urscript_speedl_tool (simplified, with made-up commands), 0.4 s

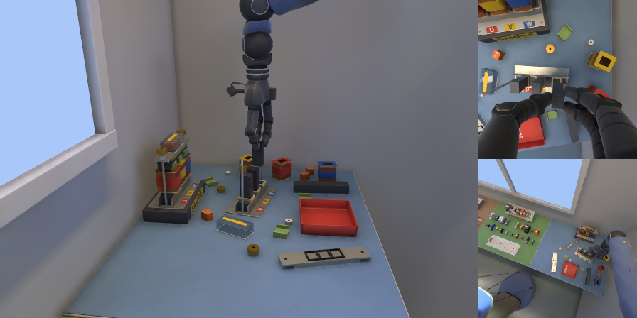R 49 312 1017, 1 100 4, 34 -4 94, 15, tips 0 -18 174, 15 20 177, -15 19 176. Base. Camera 1322, 0 34 94, 100 1 0

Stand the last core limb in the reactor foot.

speedl(in_tool([0.000, -0.005, 0.084, 0.00, 0.02, -0.04]), a=5)
rq_move(254)
set_thumb([0.000, 0.000, 0.000])
set_index([0.000, 0.000, 0.000])
set_middle([0.000, 0.000, 0.000])
set_base([0.000, 0.000, 0.000])
